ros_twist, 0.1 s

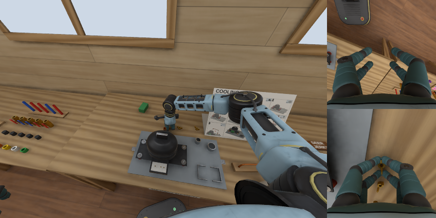R 517 -174 22, 0 0 -100, 99 -14 0, 0, tips 19 -8 130, 19 6 131, -19 8 131, -19 -6 131. L 268 408 251, 0 0 -100, 0 100 0, 40, tips 18 28 131, 19 -28 131, -19 -28 131, -19 28 131. Base. Camera 131 -22 624, 67 -20 -72, -28 -96 0

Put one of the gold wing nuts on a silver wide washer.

right_twist: {linear: {x: 0.000, y: 0.005, z: 0.114}, angular: {x: 0.00, y: 0.00, z: 0.00}}
right_gripper: {position: 0.000}
right_thumb: {thumb_x: 0.000, thumb_y: 0.000, thumb_z: 0.000}
right_index: {index_x: 0.000, index_y: 0.000, index_z: 0.000}
right_middle: {middle_x: 0.000, middle_y: 0.000, middle_z: 0.000}
right_ring: {ring_x: 0.000, ring_y: 0.000, ring_z: 0.000}
left_twist: {linear: {x: 0.000, y: 0.000, z: 0.000}, angular: {x: 0.00, y: 0.00, z: 0.00}}
left_gripper: {position: 0.040}
left_thumb: {thumb_x: 0.000, thumb_y: 0.000, thumb_z: 0.000}
left_index: {index_x: 0.000, index_y: 0.000, index_z: 0.000}
left_middle: {middle_x: 0.000, middle_y: 0.000, middle_z: 0.000}
left_ring: {ring_x: 0.000, ring_y: 0.000, ring_z: 0.000}
cmd_vel: {linear: {x: 0.000, y: 0.000}, angular: {z: 0.00}}
